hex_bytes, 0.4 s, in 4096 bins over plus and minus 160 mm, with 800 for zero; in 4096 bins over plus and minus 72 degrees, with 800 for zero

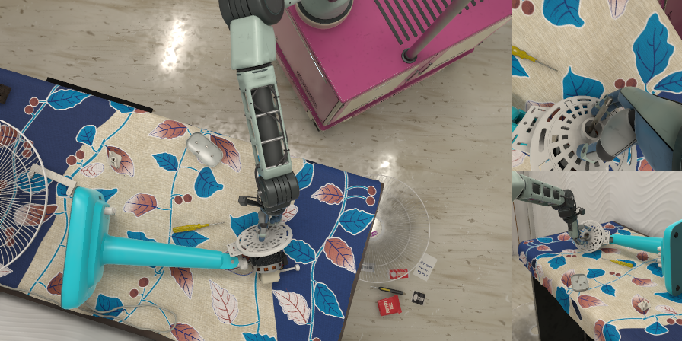R 14 1270 -44, -15 49 -86, 6 87 49, 46, tips 13 10 105, 20 68 105, 5 69 106, -8 34 56, -18 32 50. Camera 1352, 0 100 9, 100 0 0

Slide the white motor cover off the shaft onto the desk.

8018007FF8008008009A380182D8008007C18007FF7B5801800800800800800800
